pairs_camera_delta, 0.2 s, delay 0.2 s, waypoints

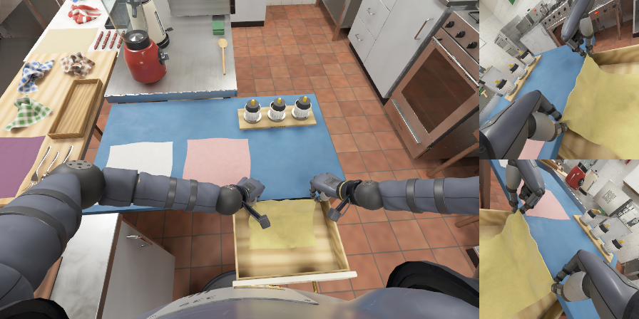R 256 128 773, 0 53 85, -57 -69 44, 0, tips 15 38 125, 17 52 126, 6 45 63, -10 43 56, -22 42 51. L 45 142 763, 0 53 85, -60 67 -43, 0, tips 16 -39 125, 17 -52 126, 6 -45 63, -10 -43 56, -22 -41 51. Base. Head -5 58. Camera 1610, 0 -53 -85

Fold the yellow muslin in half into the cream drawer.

R: position x=+2 y=+35 z=+0 rotation rx=+0.0 ry=-0.1 rz=+0.0 grip=+1 thumb thumb_x=+1 thumb_y=+14 thumb_z=-4 index index_x=+2 index_y=-10 index_z=-3 middle middle_x=+0 middle_y=+0 middle_z=+0 ring ring_x=+0 ring_y=+0 ring_z=+0 little little_x=+0 little_y=+0 little_z=+0 | L: position x=+3 y=+34 z=+1 rotation rx=-0.1 ry=-0.1 rz=+0.0 grip=+1 thumb thumb_x=+0 thumb_y=-12 thumb_z=-4 index index_x=+2 index_y=+12 index_z=-5 middle middle_x=+0 middle_y=+0 middle_z=+0 ring ring_x=+0 ring_y=+0 ring_z=+0 little little_x=+0 little_y=+0 little_z=+0 | base forward=-1 left=+0 turn_left=+0.0 | head pan=+0.4 tilt=-0.5
